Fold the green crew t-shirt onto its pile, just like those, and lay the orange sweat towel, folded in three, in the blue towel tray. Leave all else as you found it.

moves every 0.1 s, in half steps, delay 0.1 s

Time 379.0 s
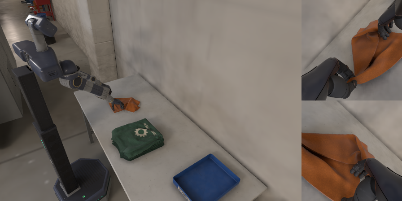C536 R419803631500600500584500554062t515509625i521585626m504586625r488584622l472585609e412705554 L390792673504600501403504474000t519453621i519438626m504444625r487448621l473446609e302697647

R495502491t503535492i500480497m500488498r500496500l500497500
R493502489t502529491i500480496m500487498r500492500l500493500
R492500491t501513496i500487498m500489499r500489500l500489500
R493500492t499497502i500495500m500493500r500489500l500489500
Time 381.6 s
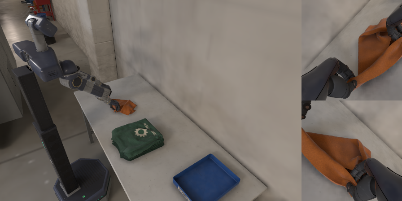C536 R414803627500600499584501554004t517542621i521561624m504562625r488559622l473560609e413706552 L390792673504600501403504474000t519453621i519438626m504444625r487448621l473446609e302697647

R495500493i499483494m500490497r500498500l500498500
Rt502523489r500498500
hold
Rt502524488i499483494m501490496r500498500l500499500
Ri499482494l500499500
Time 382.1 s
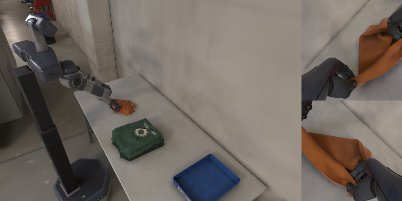C536 R413803627500600499584501554004t517542621i522560625m504561625r488556622l472558609e413706551 L390792673504600501403504474000t519453621i519438626m504444625r487448621l473446609e302697647

Rt502524488
Ri498482493m501489496r500498499l500499500
Rt502526487i498482493l500499500
R497500498
R498496496l500499500
R500490497i498481493
R500486497500498500500m500489495r500498500
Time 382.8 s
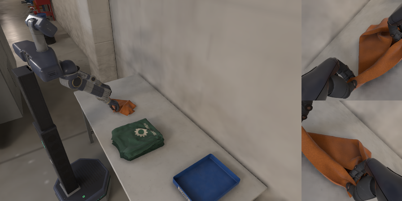C536 R413802627499600499584501554004t518542622i522560625m504561626r487555622l472556609e414706551 L390792673504600501403504474000t519453621i519438626m504444625r487448621l473446609e302697647

R501482498500494500500i498481492m500488495l500499500
R502480497501492498500t502527486i498481492
R505478497502490497500
R505478497503490500500
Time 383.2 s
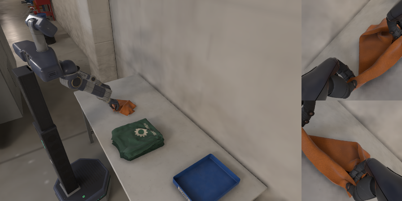C536 R413798627501600500581500559004t518542622i522560626m504560626r487554622l472556609e418705549 L390792673504600501403504474000t519453621i519438626m504444625r487448621l473446609e302697647

R507480498503490500500
R507482498501490498500
R508482499502492497500
R508482499502492497500
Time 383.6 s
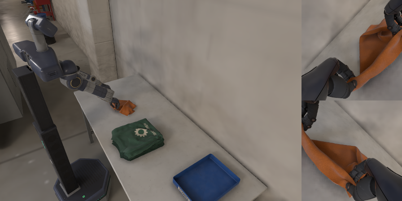C536 R415794627502600502576498565004t518542622i522560626m504560626r487554622l472555609e422704546 L390792673504600501403504474000t519453621i519438626m504444625r487448621l473446609e302697647

R507486498501492498500e515490497
R508490496501494498500
R504492498
hold
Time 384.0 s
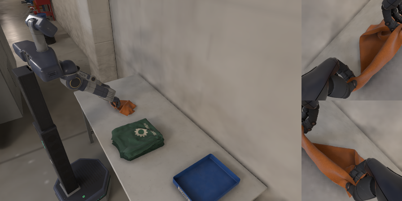C536 R416792627503600502573496568003t518542622i522560626m504560626r487554622l472555609e425703545 L390792673504600501403504474000t519453621i519438626m504444625r487448621l473446609e302697647

R500498497
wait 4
R501500496
hold
hold
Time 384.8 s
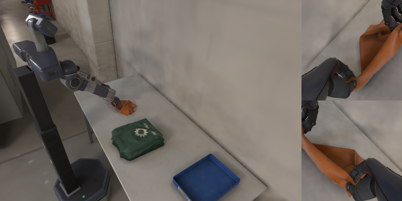C536 R417792627503600502573496568003t518542622i522560626m504560626r487554622l472555609e425703544 L390792673504600501403504474000t519453621i519438626m504444625r487448621l473446609e302697647

hold
R501488496500498500500 L501486496
R505474497500496500500 L502474494501498498500
R508462496501496498500 L503462492
R511454496501496498500 L505452491501496498500e493464522
